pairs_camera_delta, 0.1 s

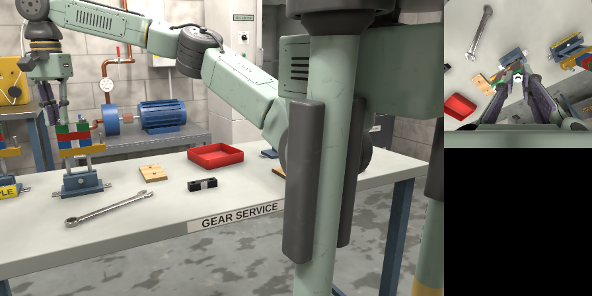R -394 -74 761, 3 96 28, -99 -2 15, 16. Base. Camera 336, -2 -96 -29

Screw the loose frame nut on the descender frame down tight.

position x=-2 y=+0 z=+0 rotation rx=+0.5 ry=+21.5 rz=+6.4 grip=-16
